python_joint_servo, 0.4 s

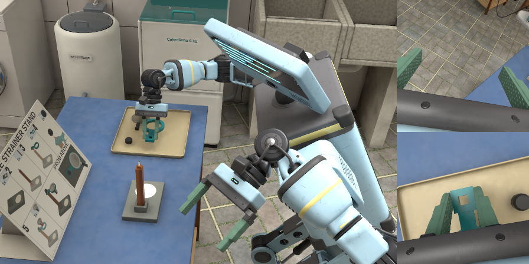R joints 95 51 -64 92 -80 79 -52, 549 -232 60, 1 50 -86, 100 -3 -1, 31. L joints 80 111 -3 138 81 -98 -108, 338 486 391, 62 54 -56, 65 -76 -1, 110. Torso joints 379. Base. Camera 340 1121 1091, 2 -80 -59, -100 -5 3
right.servo_j([1.666, 0.897, -1.122, 1.610, -1.405, 1.372, -0.914])
right.gripper.move(0.031)
left.servo_j([1.394, 1.940, -0.059, 2.411, 1.419, -1.714, -1.882])
left.gripper.move(0.110)
torso.move(0.379)
base.move(0.000, 0.000, 0.000)

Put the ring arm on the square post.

right.servo_j([1.812, 0.828, -1.078, 1.650, -1.364, 1.496, -0.743])
right.gripper.move(0.000)
left.servo_j([1.395, 1.940, -0.060, 2.411, 1.419, -1.713, -1.882])
